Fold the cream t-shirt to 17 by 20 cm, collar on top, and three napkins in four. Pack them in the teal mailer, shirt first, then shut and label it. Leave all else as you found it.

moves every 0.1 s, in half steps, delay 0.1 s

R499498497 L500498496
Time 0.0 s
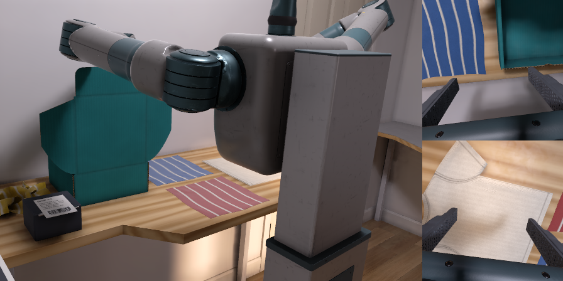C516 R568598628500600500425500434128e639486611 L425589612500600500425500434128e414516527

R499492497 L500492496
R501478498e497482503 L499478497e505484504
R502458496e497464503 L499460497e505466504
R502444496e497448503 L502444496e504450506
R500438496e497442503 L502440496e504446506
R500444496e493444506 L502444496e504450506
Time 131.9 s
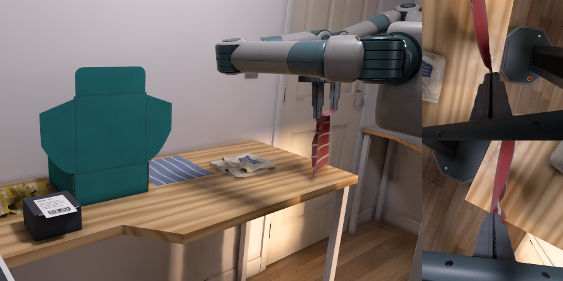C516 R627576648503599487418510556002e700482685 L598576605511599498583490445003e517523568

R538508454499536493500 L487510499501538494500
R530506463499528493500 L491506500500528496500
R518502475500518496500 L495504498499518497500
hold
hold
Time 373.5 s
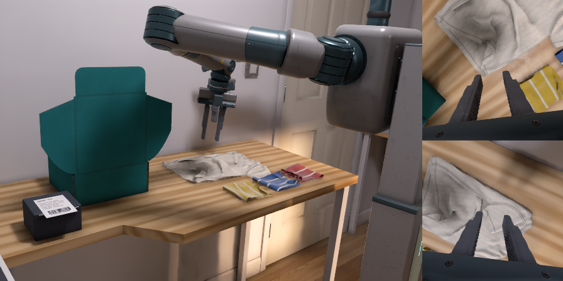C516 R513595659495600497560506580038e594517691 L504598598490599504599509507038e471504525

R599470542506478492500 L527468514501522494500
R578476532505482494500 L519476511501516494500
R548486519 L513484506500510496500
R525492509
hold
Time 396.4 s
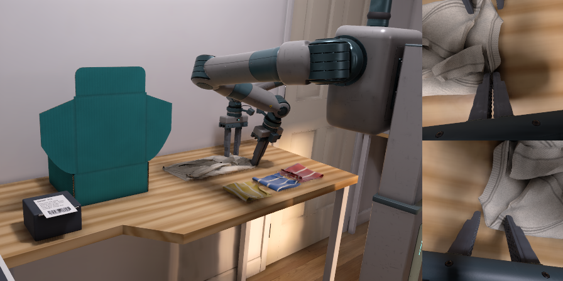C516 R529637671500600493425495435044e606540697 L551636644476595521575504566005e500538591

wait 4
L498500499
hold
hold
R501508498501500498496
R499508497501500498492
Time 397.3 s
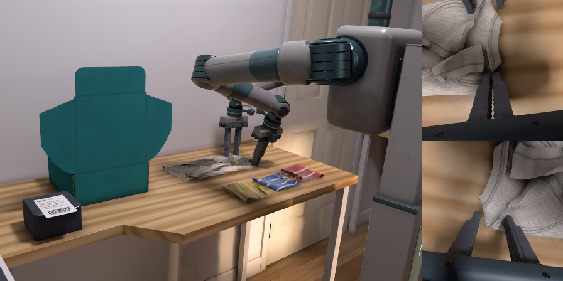C516 R529637671499600493425495435044e606540697 L551636644476595521575504566005e500539591

hold
R502508496502500496495
R500508496
R502508496501500498497
R500510496
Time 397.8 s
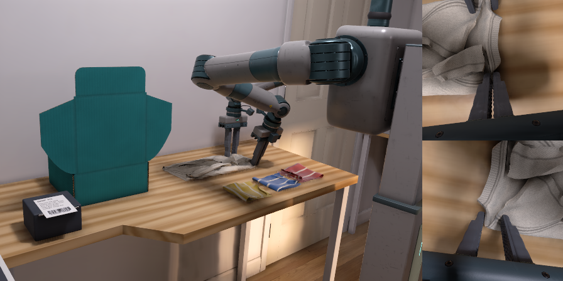C516 R528637670499600493425495434029e606540697 L551636644476595521575504566005e500539591

R502510496501500498495
R500510496
R502510496502500496497
hold
R502510496501502498495
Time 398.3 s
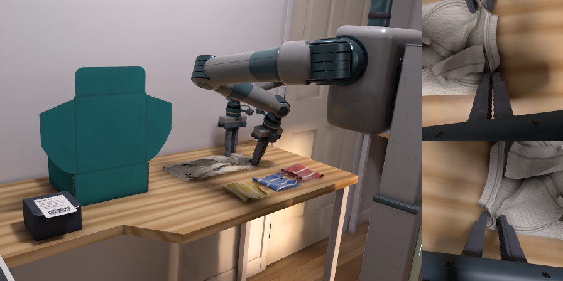C516 R528637670499600493425495434021e605540697 L551636644476595521575504566005e500538591

R500510496
R502510496501500498495
R500510496501500498500
R502510496501500498497
R500510496
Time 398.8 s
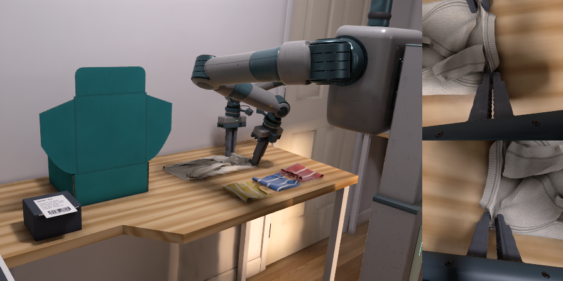C516 R527637669499600493425495434011e604540696 L551636644476595521575504566005e500539591

R500510496501500498494
R500510496501500498495
R501510494
hold
hold
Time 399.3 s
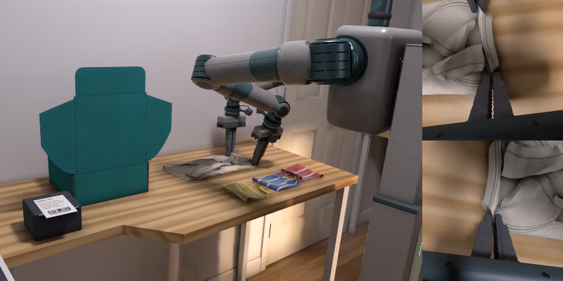C516 R527637669500600493425495434006e604540696 L551636644476595521575504566005e500539591

R500510496501500498490
hold
hold
hold
hold
hold
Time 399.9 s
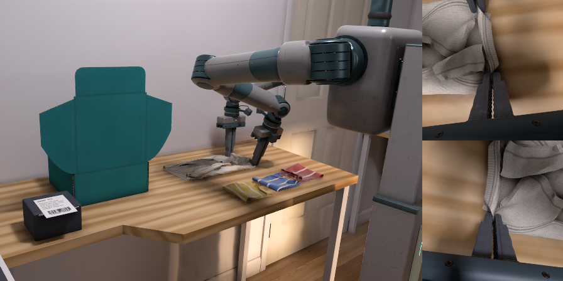C516 R526637669500600494425496434005e603540695 L551636644476595521575504566005e500538591

R510496502494500493500 L505494502495500496500
R517482510490500487500 L516488509491500491500
R538476523490500483500 L535484524492498488500
R554474537495500482500 L554484537495498487500e527496527
R567478545499500482500 L567484545499500487500e535502533
R573480548503500484500 L572484550504500486500e534506531
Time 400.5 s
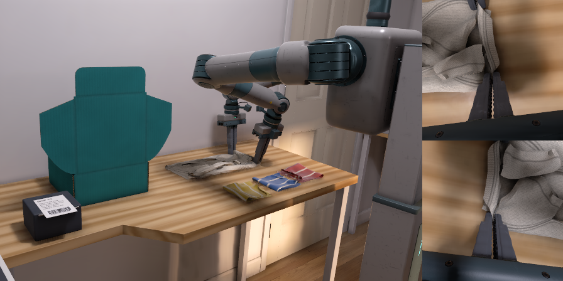C516 R531634672508599489425499434004e604539697 L555634647481597517575503566005e502538593

R567474545502500486500 L566476545507500485500e525502522
R555464538503500488500 L551464534507500485500
R525450518502500490500 L518450513
R494442495501500494500 L489440491503502493500
R470438478499502497500 L462440472
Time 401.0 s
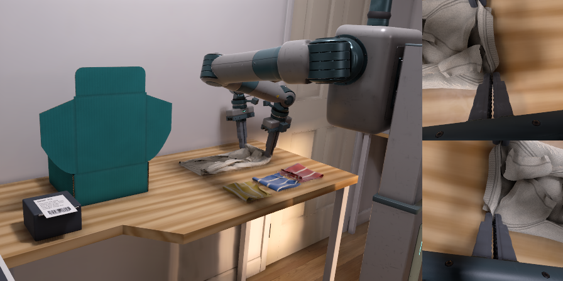C516 R543628681516598490425506434004e611534701 L567629656490598520575495566005e506536598

R457442470500504500500 L446442463499504497500
R449448466499506502500 L440450458497506501500
R446456463498510504500 L436456456497510503500
R443464461497510503500 L435464454497510503500e448460444
R443468461497510503500 L434468455497510503500e451464443
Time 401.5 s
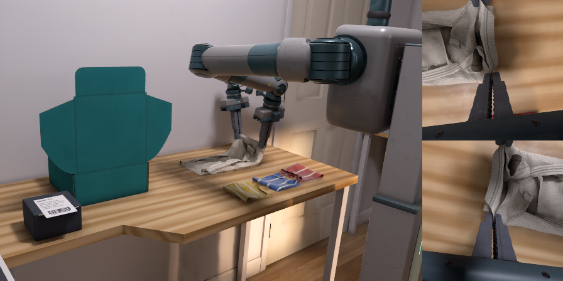C516 R535617676517598489423506437004e605529698 L557618650491598520577494563005e496528589

R449476466498508504500 L444478459498508504500e457472448
R461484474 L455484469499506502500e470478460
R477490483499504502500 L472492479499504502500e481490474
hold
hold
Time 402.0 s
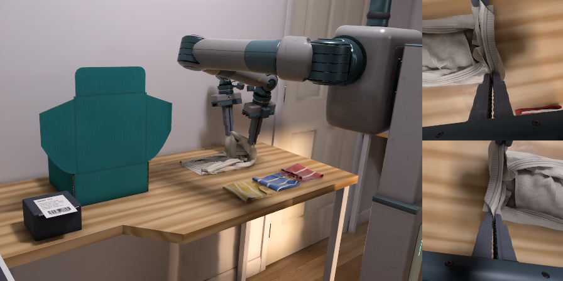C516 R525613670514598487420504441004e598528694 L546613642491598519581496559005e489522580

hold
hold
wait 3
L503498497
hold
hold
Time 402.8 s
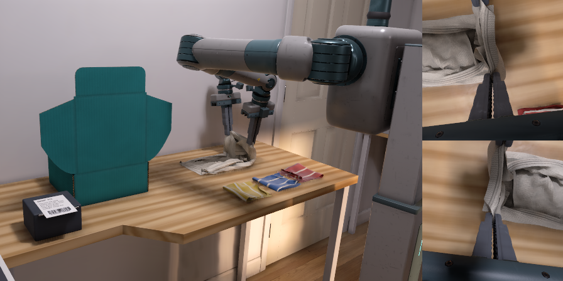C516 R525613670514598486419504441004e597528694 L545613642490598519581497559005e488522579

hold
B500500501
B500500510
B501499527
B502499544
B503499554
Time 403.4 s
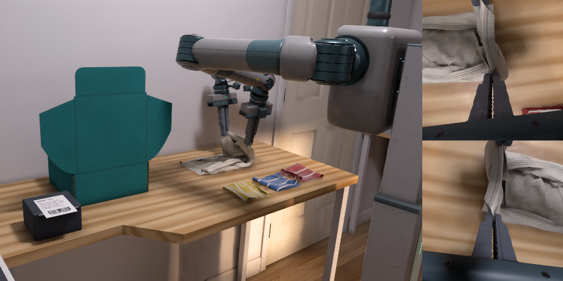C516 R519613665515598487423503437004e592528693 L541613638489598518577497563005e487522574

B503499556
B502499551
B501499538
B500499519
hold
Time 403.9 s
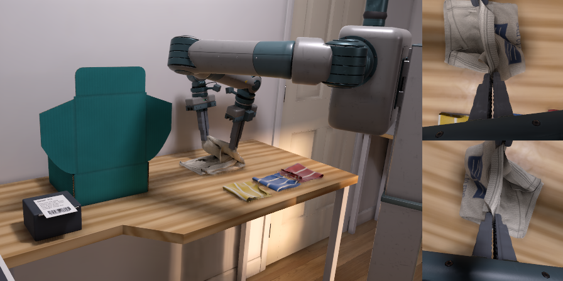C516 R499613644517598490435504424004e566528684 L526613621487598517566496575005e485522549

hold
L502498501
hold
hold
hold
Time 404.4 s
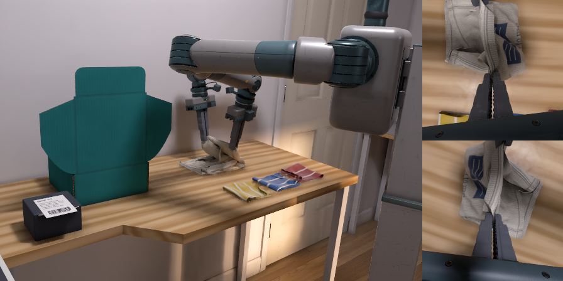C516 R500613644517598490435503424004e565528684 L526613622486598516565497576005e485522548

hold
hold
R495506498503502499500 L491506496503502499500
R485512495505504498500 L480514491505504498500
R475524493508506497500 L466524487508506497500
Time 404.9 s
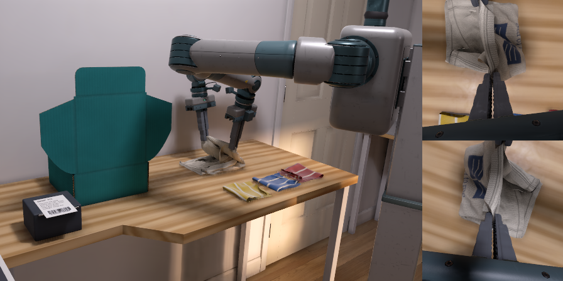C516 R499613644517598490434504425004e565528683 L526614622487598517566496575005e485522547

R467530492510506498500 L459530484510506498500
R467536492512508499500 L457536483511508496500
R468540494512508497500 L459540484511508496500
R471544496512508497500 L461544485511508494500
R474548495511508496500 L464546486511508494500
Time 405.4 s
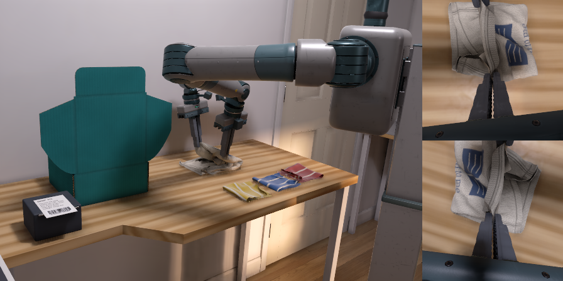C516 R493620643519598496431511429004e558531675 L517620619490597524569490571005e482527536

R478550495511508496500 L469550486511508494500e493536447
R480550495511508496500 L474552489511508496500e495532456
R486544496511506496500 L482546492509506495500e498528466
R492534499 L489534495e500526476
R498522499 L495520496503502497500e500518485
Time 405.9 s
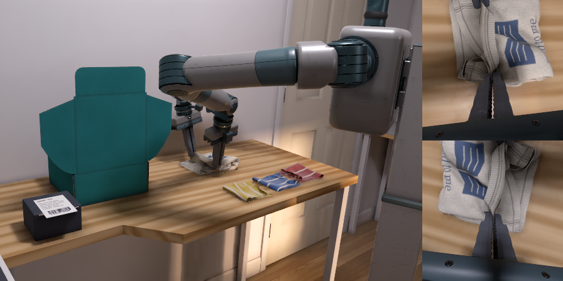C516 R488630642523597501428518433004e552538663 L512631617495595530573482567005e480534526

L498510499
hold
hold
hold
R501500498500502500510 L501502498500500500510
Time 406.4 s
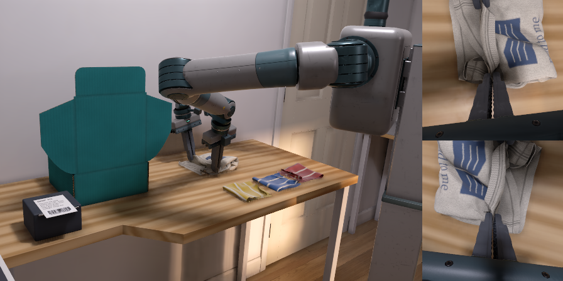C516 R488633642523597502427519434004e551540660 L511633616496595531573481566005e480536524

R499502497500502500512 L499502497499500502512
R498502495 L497504497
R496502494497500503504 L496502494498500504504
R491500490495500506500 L491502490495500506500
R487500485494500508500 L485500485494500508500
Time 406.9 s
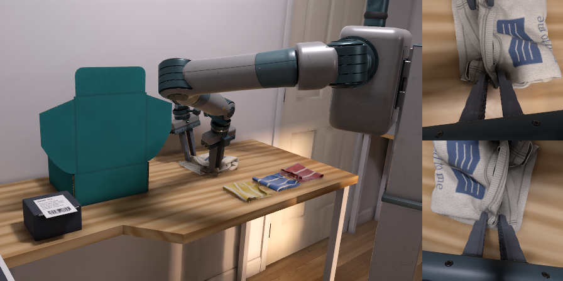C516 R487633641523597501427518434020e551540659 L510633616495595531573482566021e480537524

R480500480491500509500 L480500480491500509500
R477500477491500509507 L476498476491500509507
R476496476491500509500 L474494475491500509500
R476488476491500509515 L474488475491500509515
R480476480494500508500 L480478480492500508500e497470503
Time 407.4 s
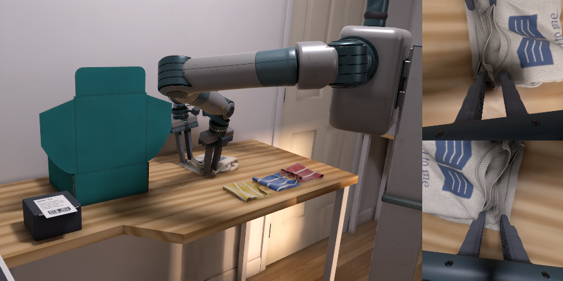C516 R482634637517599496426510433041e551541659 L505633611490596526574490567041e480535524

R489464486495500506512 L489466486495500506512
R498456495496500505500 L497456497496500505500
R505454502496500505500 L505454502
R506464505 L506464505
R507478503499500502500
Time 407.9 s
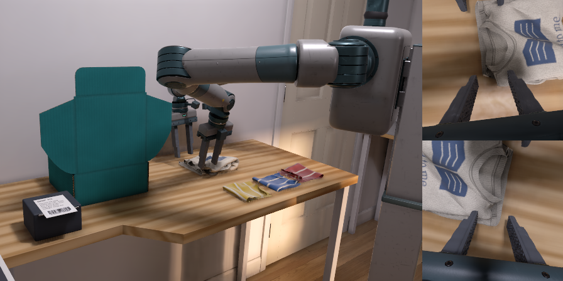C516 R480627635513599493426505433054e551538661 L503626610486596523574495567055e479529524

L504492502499500502500
L503498499
hold
hold
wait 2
L504498502
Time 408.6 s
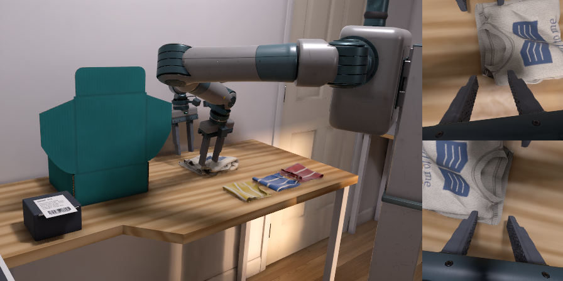C516 R480625636512599493426504433054e552536663 L503625610485596522574496567055e479527524

hold
hold
R504498500
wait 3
R504512502503500503494 L500504500503500503494
R503526503506502505500 L497510501508502508500
R503540503508502508500 L495514502512502512500
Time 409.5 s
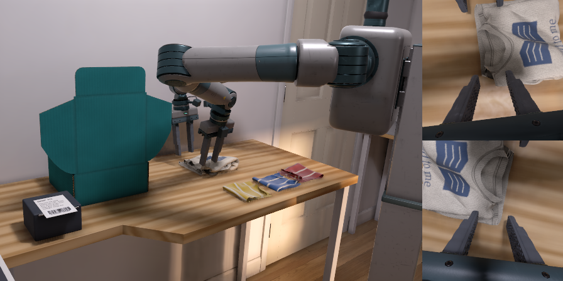C516 R480625636512599493426504433053e552536664 L504625610485596523574496567049e479527525

R501542503508502508500 L497514503513502510500
R503542503 L497510501509502509500
R504538502
R502532501
R502526501 L502500501502500501500
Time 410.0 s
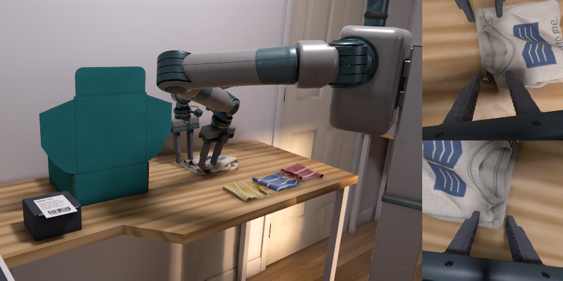C516 R480635637508600497425504434048e553540663 L502628610480593529575496565049e479532522

R502518501
R502512501
L502498501
hold
hold
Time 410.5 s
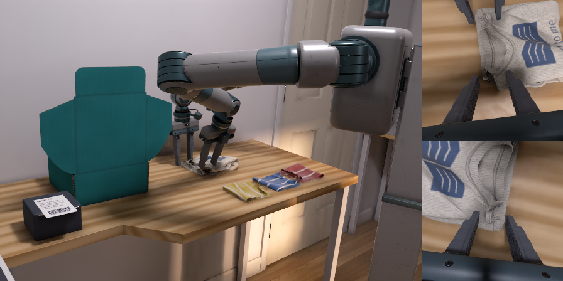C516 R480637637509600498425505434049e552542662 L503628610479593530575496566049e479532522

hold
hold
L500498500
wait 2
R504510500501500503494
R505510502501500503490
R505510502498500504490
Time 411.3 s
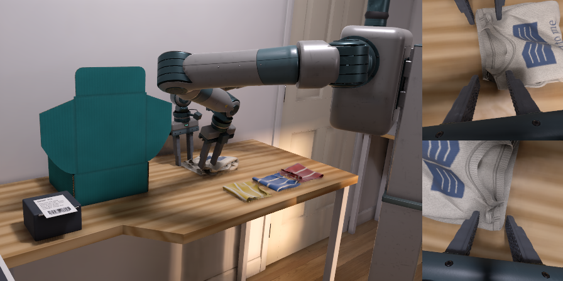C516 R480637637509600498425506434047e552542661 L502628610479593530575496566049e479532522

R505510502497500503496
hold
R506510501499500502496
R505510502
R506510501499500502495
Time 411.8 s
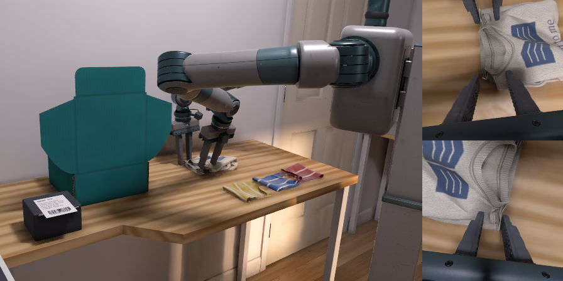C516 R481636637509600498425505434032e553542662 L502628610479593530575496566049e479532522

R505510502
R505510502499500502495
R507510503
R506510501499500502496
R507510503
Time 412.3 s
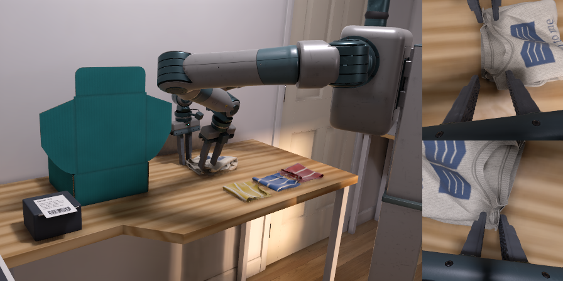C516 R481636638508600499425505434023e553542663 L502628610479593530575496566049e479532522

R508510501497500501494
R507512503
R508512501497500501495
hold
R508512501499500502495
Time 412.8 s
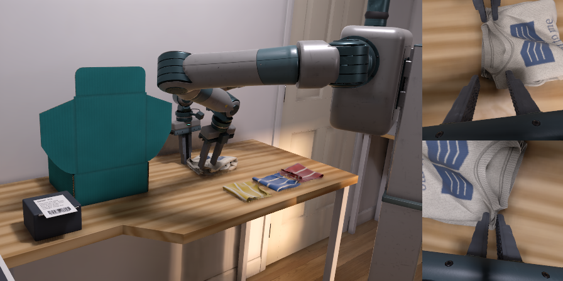C516 R482636638508600498425505434013e554542664 L502628610479593530575496566049e479532522

R507512503
R509512504500500500495
R509512504500500500495
hold
R509512504
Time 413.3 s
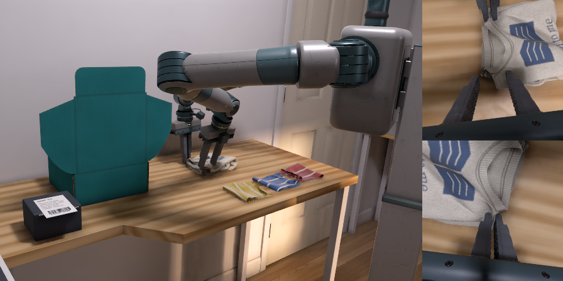C516 R482636638508600498425504434006e554542665 L502628610479593530575496566049e479532522

hold
hold
hold
R506504501494500493500 L497504503494500495503
R504496502486500487500 L493508506485500489500e501480527
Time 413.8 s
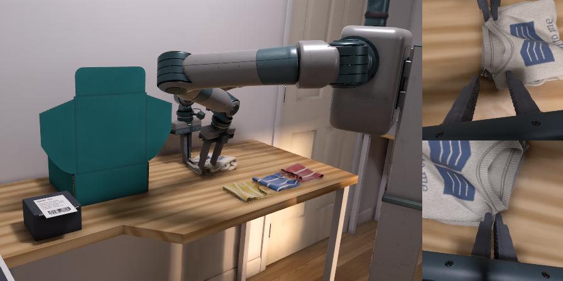C516 R483636639507600497425504434006e554542666 L502628610480593530575496566049e479532522

R504494502481502483500 L492512508481500485500e503478537
R502494501480502482500 L492514508480502482500e504480539
R503494499480502482500 L495514506478502481500
R505496498481500483500 L498518505480502482500
R506496496485500489500 L500524504484500486500
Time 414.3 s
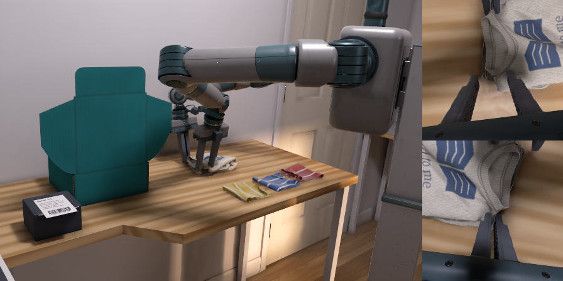C516 R482636639519597485425504435006e552545660 L500631612490598517575496566052e480529527

L501530503
L502530501497500497500
L503526499
L503518499
L501516498
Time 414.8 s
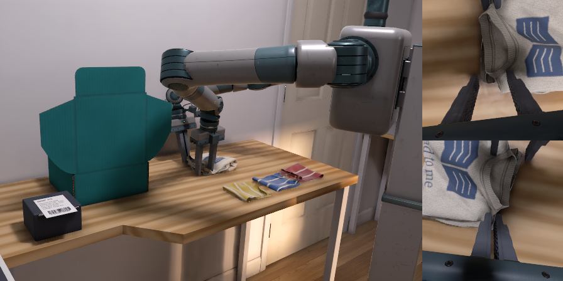C516 R483635639523595480425504434006e550546654 L500636612496599513575495566052e481531531

hold
hold
hold
hold
L503514499497500503496
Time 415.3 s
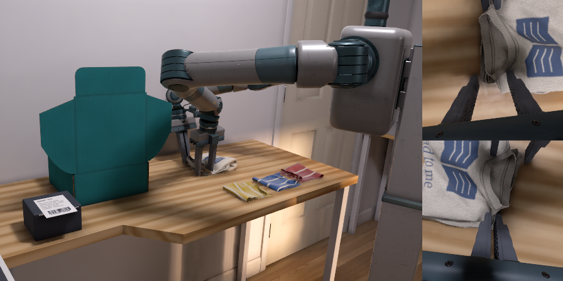C516 R483635639523595480425504434006e549547654 L500636612496599513575494565052e481532530

L504514500497500503492
hold
L503514497497498503494
L503514499
L502514496496500505496
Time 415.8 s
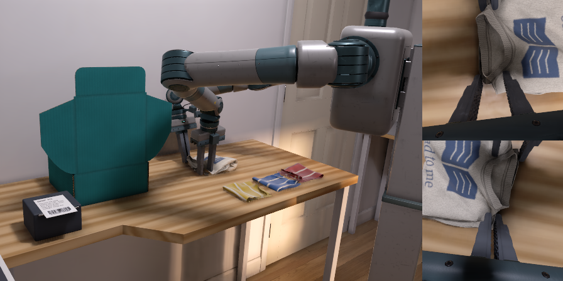C516 R483635639522595480425504434006e550547654 L501636613497599513575493565038e481532531

L503514499
L502514496496500505495
L503514499
L502514496497498503496
hold
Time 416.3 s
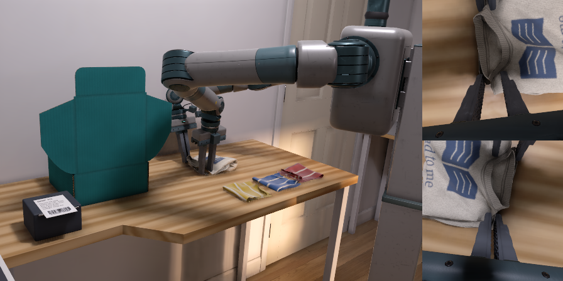C516 R483635639522595480425504434006e549547654 L502636614496599513576494565027e481532532

L502514496498500504495
hold
L502516496497500503495
L503516497
L502516496497498503495
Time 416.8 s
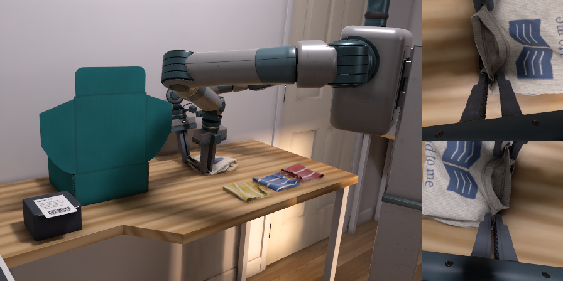C516 R483635639523595480425504434006e549547654 L502636614496599513576494565019e481532532

L503516497
L502516496497500503495
L503516497
L503516497497500501496
hold
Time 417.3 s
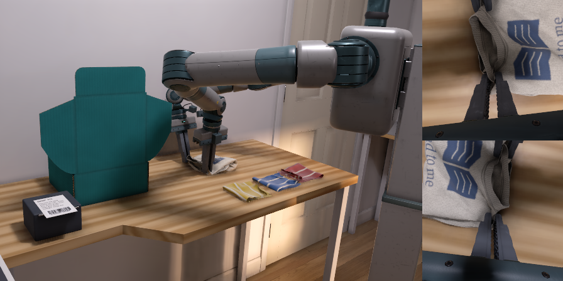C516 R483635639523595480425504434006e549547654 L503636615496599513575495565009e481532533

L503516497
L505516498
L504516500
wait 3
R505484502505500502500 L509498500503500508500
R508466506508500506500 L513480501508498512500e499486502
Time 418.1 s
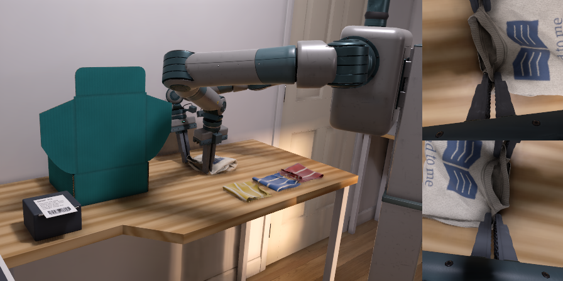C516 R483635639523595480425504434006e549547654 L503636615496599513575495565008e481532534

R517440512507500510500 L521454507509500515500e499468508
R526422516504502511500 L527430512507500514500
R537414521500504509500 L533416519503504512500
R541410525499506508500 L536414523500506509500
R542412530498510505500e540444573 L533414524498508505500
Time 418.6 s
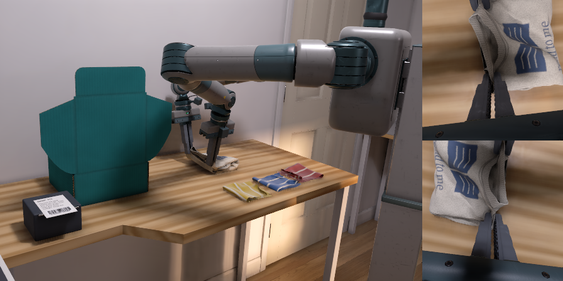C516 R485625641517597484424503435006e555538669 L507627617488598517576498565007e481526535

R542412530497512501500 L528414521498512504500
R540412529498518499500 L523414517499518502500
R540414529498524499500 L518416513499524502500
R537418525498532499500 L508420506500530500500e500442489
R534426522498536499500 L499426502500536500500
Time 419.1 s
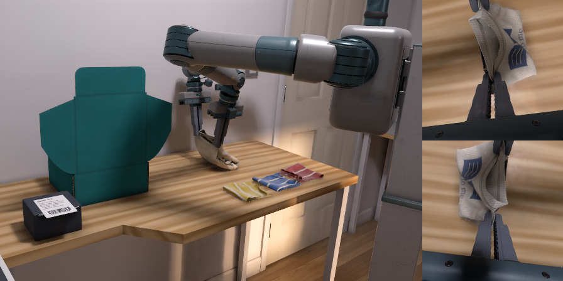C516 R493607647513598482418500443006e565526684 L512610621486597518582501557007e482514539

R528438515500540500500 L489438495500540500500
R523452508500542500500 L481452489498544499500
R518462504500544500500 L475462487498544499500
R517468501498544499500 L471468487500544500500
R518474499498544499500 L471474487500542500500
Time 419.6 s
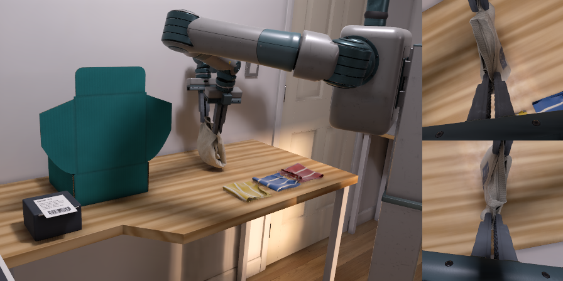C516 R498595650507598479405500467006e574519693 L509598620492598520595501533007e481505533

R517476497500544500500 L468478488500542500500
R517478497500544500500 L467480490500542500500
R516482494500542500500 L468482492500544500500
R517484492498542499500 L468484492500544500500
R516486489500542500500 L468486492500544500500
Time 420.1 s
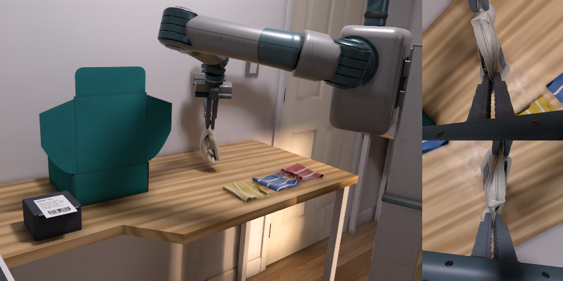C516 R501591650501598478400500498006e580516698 L503593618498598522600501503007e480504525

R514486489500544500500e517484512 L468486494500542500500e498506486
R515488487500544500500e516482509 L468488494500542500500e498506490
R514488484500544500500 L467488496500542500500
R514490482500542500500 L467490496500544500500
R513490482500542500500 L468492499500544500500
